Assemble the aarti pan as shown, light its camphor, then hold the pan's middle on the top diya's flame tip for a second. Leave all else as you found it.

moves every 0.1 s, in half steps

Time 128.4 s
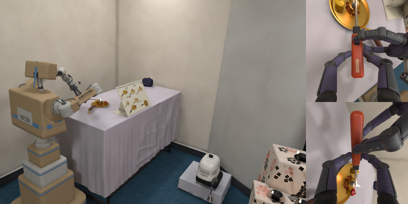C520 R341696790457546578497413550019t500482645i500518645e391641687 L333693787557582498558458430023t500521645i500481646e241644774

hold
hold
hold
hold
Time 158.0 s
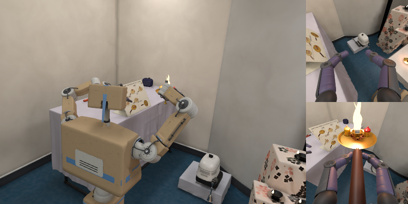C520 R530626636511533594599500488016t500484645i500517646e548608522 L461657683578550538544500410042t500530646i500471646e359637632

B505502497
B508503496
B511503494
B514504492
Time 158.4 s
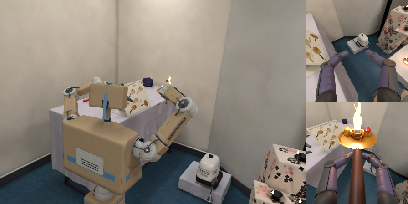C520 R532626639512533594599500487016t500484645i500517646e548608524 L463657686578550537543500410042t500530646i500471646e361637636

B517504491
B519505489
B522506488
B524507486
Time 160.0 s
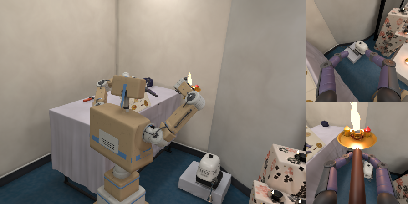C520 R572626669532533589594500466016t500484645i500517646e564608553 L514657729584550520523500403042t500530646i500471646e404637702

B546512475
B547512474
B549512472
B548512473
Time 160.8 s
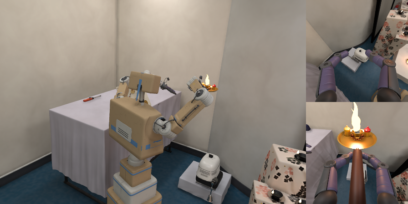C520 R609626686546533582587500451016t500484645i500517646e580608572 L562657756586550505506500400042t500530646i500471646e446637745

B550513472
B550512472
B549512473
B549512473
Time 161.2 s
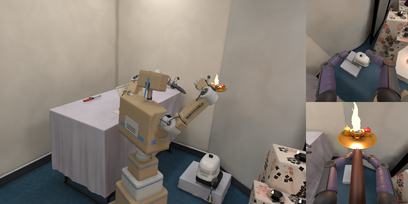C520 R625626692552533579583500445016t500484645i500517646e589608582 L583657765586550499499500400042t500530646i500471646e470637765

B548512473
B547512473
B546511474
B545511475
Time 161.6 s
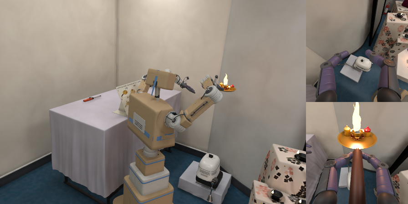C520 R645626697559533574578500438016t500484645i500517646e599608589 L610657773586550492490500400042t500530646i500471646e494637781

B543511476
B542511476
B541510477
B539510478
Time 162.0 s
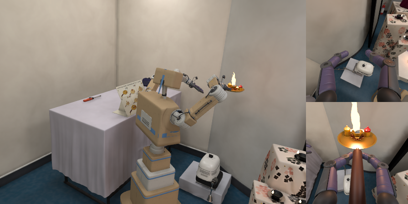C520 R660626700563533570574500433016t500484645i500517646e608608596 L629657778585550486484500401042t500530646i500471646e517637795

B537510479
B535509481
B533508482
B532508482
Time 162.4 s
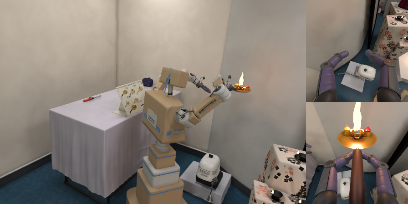C520 R673626702567533567570500429016t500484645i500517646e616608601 L648657781584550481478500402042t500530646i500471646e536637805

B529507484
B526507485
B524506486
B522506488
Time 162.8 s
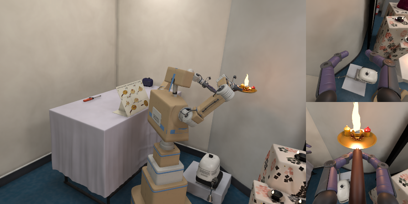C520 R686626702570533563567500425016t500484645i500517646e622608604 L664657783583550477473500404042t500530646i500471646e552637811

B519505489
B516504491
B514504492
B512504493
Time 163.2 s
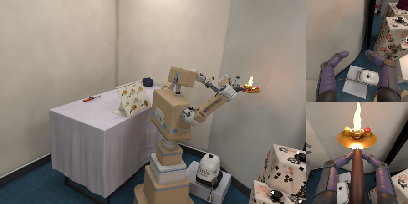C520 R692626702572533561565500424016t500484645i500517646e626608606 L672657784583550475471500404042t500530646i500471646e562637815

B509502495
B506501497
B504501498
hold
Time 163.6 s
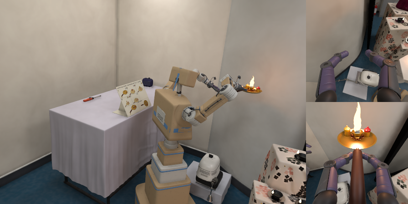C520 R694626702573533561564500423016t500484645i500517646e628608607 L675657784583550474470500405042t500530646i500471646e566637817

hold
hold
R502498493503502497500
R508504491503504497500
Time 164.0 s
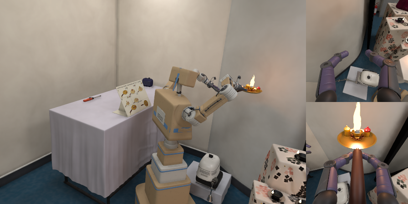C520 R694626702573533560564500423016t500484645i500517646e628608607 L675657784583550474470500405042t500530646i500471646e567637817

R519510486503508497500
R527516482502512496500
R537524476502518496500
R546532471503522497500
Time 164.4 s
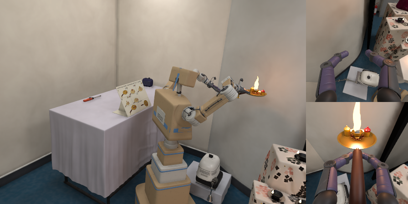C520 R701631699578533554557500418016t500484645i500517646e630609608 L675657784583550474470500405042t500530646i500471646e567637817

R553534467503526497500
R552536465503526497500
R552538463502526496500
R550538460502528496500
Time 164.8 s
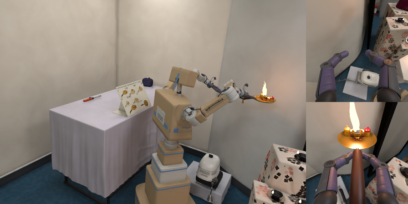C520 R713639692586533539541500409016t500484645i500517646e633612613 L675657784583550474470500405042t500530646i500471646e567637817

R548538458502528496500
R545538458502528496500
R544540456502528496500
R546540455502528496500
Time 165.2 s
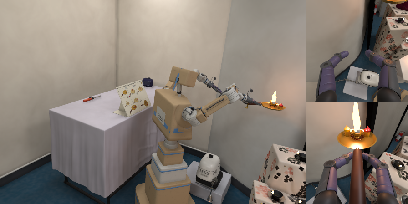C520 R723649683592533521522501402016t500484645i500517646e637616618 L675657784583550474470500405042t500530646i500471646e566637817

R546540452502528496500
R543540452502528496500t500526486i500460476
R540542452502528496500
R540542452500530497500
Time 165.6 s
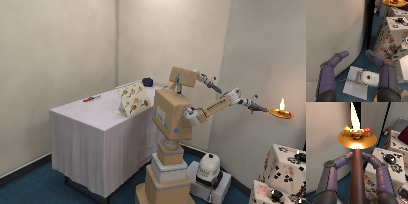C520 R734660671594533499499501400016t500484645i500517646e642622624 L675657784583550474470500405042t500530646i500471646e566637817

R539544450500530497500
R533542450500530494500
R529542448500528494500
R526540451499528496500
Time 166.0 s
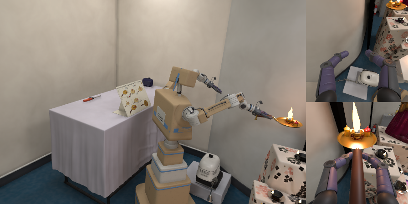C520 R742670660592533480478502402016t500484645i500517646e645630632 L675657784583550474470500405042t500530646i500471646e566637817

R521532458499524496500
R516526467499520496500
R510516478499512496500
R502512485499508496500
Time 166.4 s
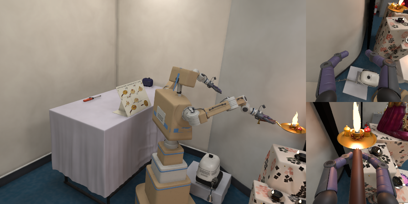C520 R746676654589533468466501406016t500484645i500517646e647638638 L675657784583550474470500405042t500530646i500471646e566637817

R499506490
R498506494
R497502497
R496500498497500497500
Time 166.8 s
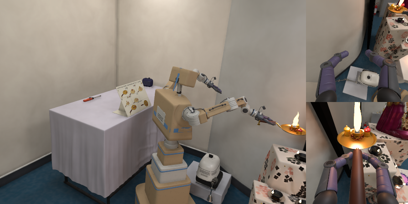C520 R746677653589533467465501406016t500484645i500517646e648639638 L675657784583550474470500405042t500530646i500471646e566637817

R496498498
hold
hold
hold
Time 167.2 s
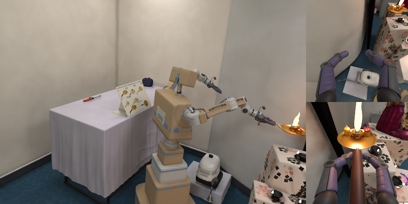C520 R746678653588533467465501406016t500484645i500517646e648639639 L675657784583550474470500405042t500530646i500471646e566637817

R496498493
R495500485499502496500
R495504476497504497500
R494510466497506497500
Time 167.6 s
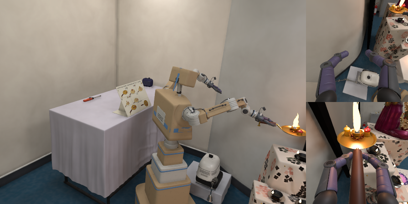C520 R746679650588533465463500407016t500484645i500517646e648640637 L675657784583550474470500405042t500530646i500471646e566637817

R493514456499508496500
R492518448499508496500
R492518448499508496500
R492518448497510497500
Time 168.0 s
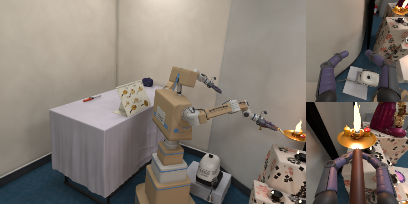C520 R745683641586532461459500409016t500484645i500517646e650641632 L675657784583550474470500405042t500530646i500471646e566637817

R492518446497510497500
R494518447499510496500
R492518446499510496500
R492520451499508498500
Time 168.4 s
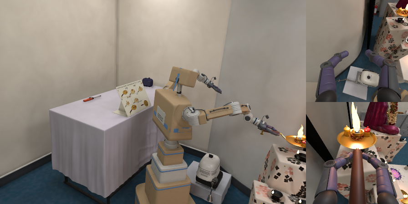C520 R744688630583532455452500412016t500484645i500517646e651643627 L675657784583550474470500405042t500530646i500471646e566637817

R492518457499508498500
R492516467497506497500
R495514476497504497500
R495514485499502496500
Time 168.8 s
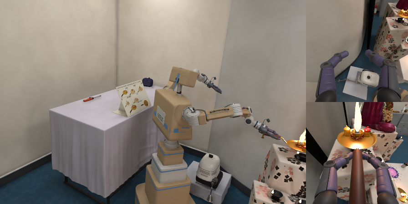C520 R743693623581533451448500414016t500484645i500517646e652645623 L675657784583550474470500405042t500530646i500471646e566637817

R496516490499502496500
R496516495
R497514500e503524503
R496514501e503526500
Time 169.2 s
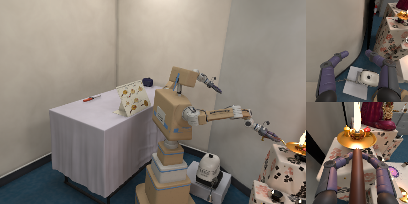C520 R743698622581532451448500415016t500484645i500517646e652648623 L675657784583550474470500405042t500530646i500471646e566637817

R496510498e504522502
R496508498e504518505
Re504514505
hold
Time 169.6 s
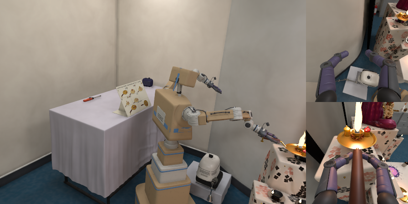C520 R743700622581532451448500415016t500484645i500517646e653651622 L675657784582550474470500405042t500530646i500471646e566637817

hold
hold
hold
hold
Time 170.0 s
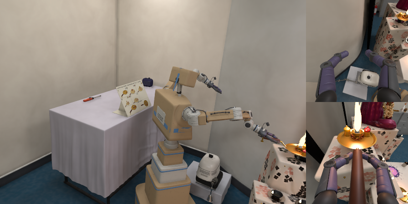C520 R743700622581532451448500415016t500484645i500517646e653651622 L675657784583550474470500405042t500530646i500471646e566637817

hold
hold
hold
hold
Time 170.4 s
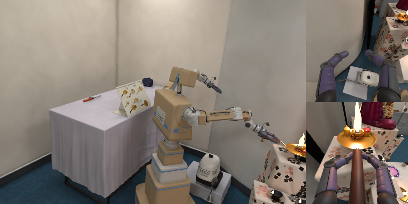C520 R743700622581532451448500415016t500484645i500517646e653651622 L675657784583550474470500405042t500530646i500471646e566637817

hold
hold
hold
hold
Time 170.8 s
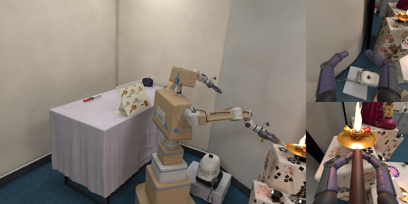C520 R743700622581532451448500415016t500484645i500517646e653651622 L675657784583550474470500405042t500530646i500471646e566637817

hold
hold
hold
hold
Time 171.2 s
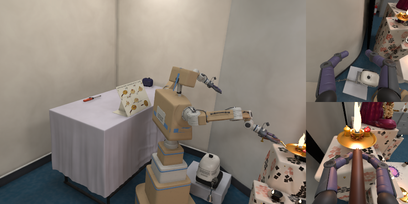C520 R743700622581532451448500415016t500484645i500517646e653651622 L675657784583550474470500405042t500530646i500471646e566637817

hold
hold
hold
R497490500
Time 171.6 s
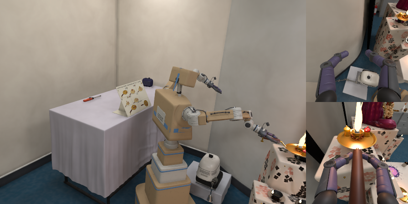C520 R743700622581532451448500415016t500484645i500517646e653651622 L675657784583550474470500405042t500530646i500471646e566637817

R497482500
R496468501
R494456500
R490450501
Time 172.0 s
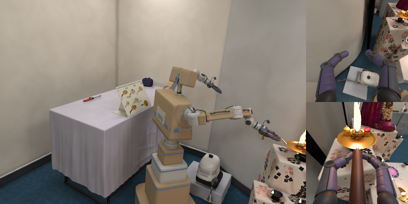C520 R743694622581533451448500415016t500484645i500517646e652648621 L675657784583550474470500405042t500530646i500471646e566637817

R486448502
R478446506
R474446510
R471450509
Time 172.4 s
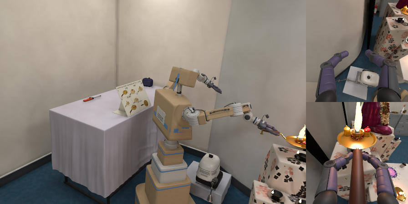C520 R739683624581532451448500415016t500484645i500517646e651642620 L675657784583550474470500405042t500530646i500471646e566637817

R473458508
R481470506
R487480503
R491488502
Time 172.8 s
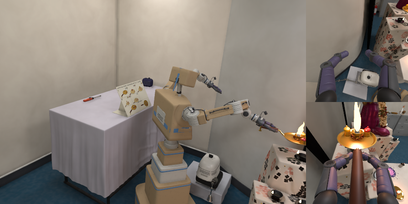C520 R736679625581532451448500415016t500484645i500517646e650638620 L675657784583550474470500405042t500530646i500471646e566637817

hold
hold
hold
B500500499
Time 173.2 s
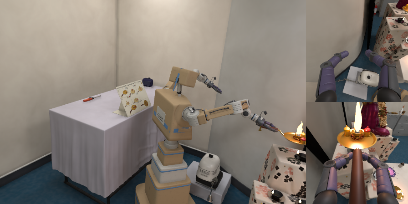C520 R736679625581532451448500415016t500484645i500517646e650638620 L675657784582550474470500405042t500530646i500471646e566637817

R496496498 B500500497
B500500493
B500500489
B500501485
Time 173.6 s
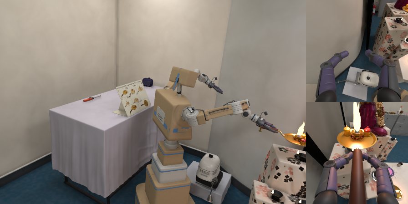C520 R734679620579532449446500416016t500484645i500517646e648638618 L678657781582550472468500405042t500530646i500471646e569637817

B500501481
B500500477
B500500473
B501501470
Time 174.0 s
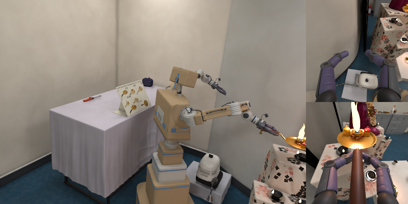C520 R729679608576532443440500420016t500484645i500517646e644638612 L684657772580550466461500408042t500530646i500471646e577637816

B501501467
B500501463
B500501459
B500501456
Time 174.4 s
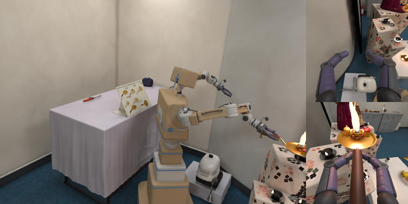C520 R719679589569532435431500427016t500484645i500517646e635638603 L693657757575550458451500413042t500530646i500471646e591637813

B500501452
B500501449
B500501445
B501501443
